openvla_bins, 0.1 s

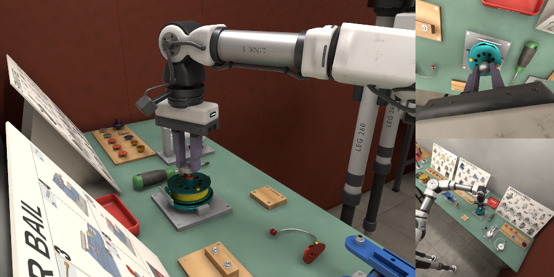R -37 47 621, 1 93 38, -85 -19 50, 24. Base. Camera 377, -2 -92 -38

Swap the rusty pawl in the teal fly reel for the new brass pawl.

128 128 128 128 127 127 33 128 128 128
